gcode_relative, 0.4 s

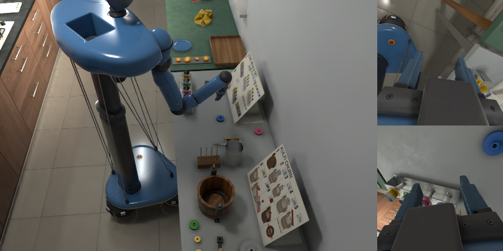R 496 -235 161, 14 38 -91, -51 -76 -40, 68. L 379 387 129, 23 -21 -95, 90 -34 29, 58. Base. Camera -688 -1220 1587, 46 48 -75, 72 -69 0

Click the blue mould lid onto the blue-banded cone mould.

T1 G91 G1 X-12.0 Y-30.6 Z-37.3 A-11.4 B-3.3 C11.4 S68.1
T2 G91 G1 X-24.3 Y83.4 Z-19.2 A10.7 B5.9 C-10.0 S58.0
